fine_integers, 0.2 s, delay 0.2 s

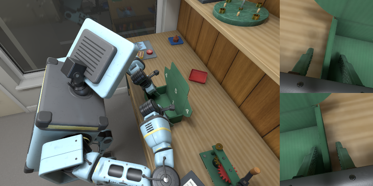R 535 -109 36, 57 -3 -82, 3 -100 6, 40. L 535 117 44, 54 7 -84, 2 -100 -6, 55. Base. Camera 294 -490 816, 14 62 -77, 97 -26 -4
53519,-10868,3564,29529,652,9183,3998,53532,11722,4358,-29506,-92,-8664,5474,0,0,0

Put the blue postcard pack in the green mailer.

52381,-11541,9719,30084,400,9071,4000,52599,12322,10640,-30095,-429,-8356,10414,-12,-1,4
